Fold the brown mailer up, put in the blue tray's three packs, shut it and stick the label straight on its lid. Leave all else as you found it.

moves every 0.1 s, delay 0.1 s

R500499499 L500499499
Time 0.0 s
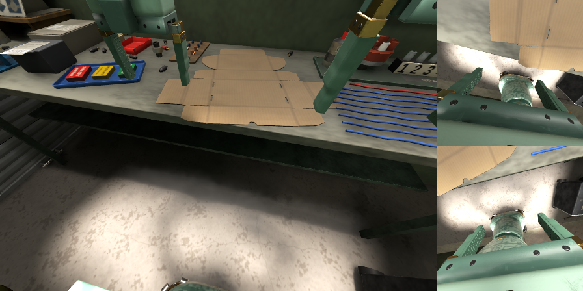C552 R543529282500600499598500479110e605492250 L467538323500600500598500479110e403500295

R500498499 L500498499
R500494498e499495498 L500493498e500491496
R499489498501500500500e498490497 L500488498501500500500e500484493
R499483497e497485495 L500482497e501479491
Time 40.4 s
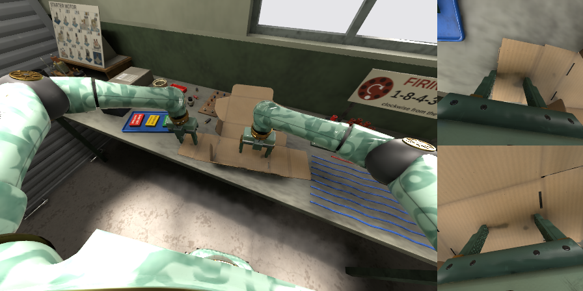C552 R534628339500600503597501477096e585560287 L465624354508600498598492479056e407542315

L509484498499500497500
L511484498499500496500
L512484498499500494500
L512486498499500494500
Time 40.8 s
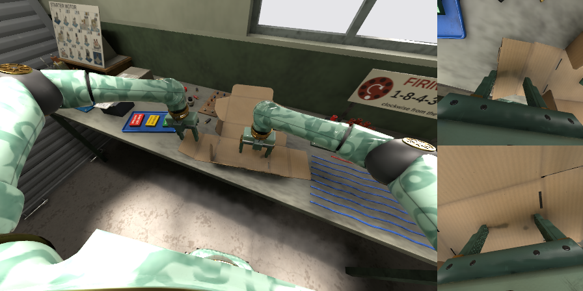C552 R534628339500600504597501477096e585560287 L468617353512599498597488480056e406539314

L512488498498501494500
L513490498498501494500
L510493498499500493500
L496504502498500491500
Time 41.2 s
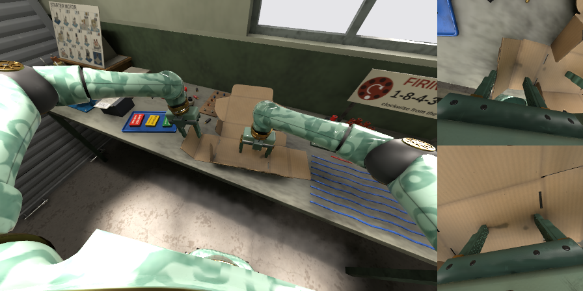C552 R534628339500600504597501477096e584560287 L471612352519598496596481480056e405538314

L482517505497500488510
L480527506497500485500
L484529504497500485500
L492519502499500491500
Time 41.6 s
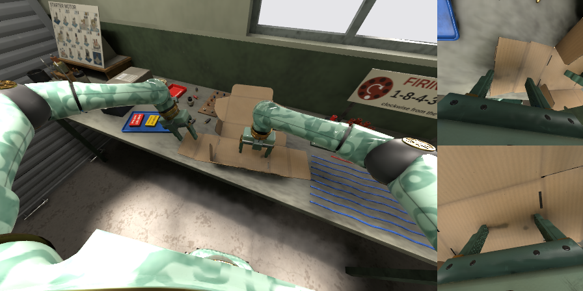C552 R534628339500600503597501478096e585560287 L464622354537593491590462481066e397548309

L497507502
L500501501500500499500
hold
hold
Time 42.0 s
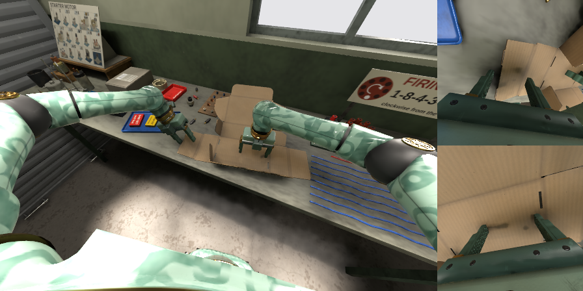C552 R534628339500600504597501478096e584560287 L463624354540591491589459481066e396549308

L506498500500500499500
L510495498499500498500e503496503
L512492498499500498500
L512491498
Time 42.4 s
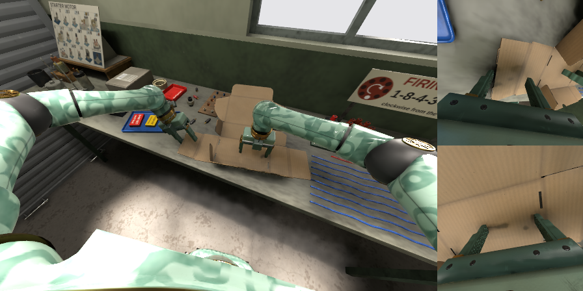C552 R534627339500600503597501477096e584560287 L467621353542590491588457481066e397548309

L514489498500500499500
L515489497
L516489497
L517488497
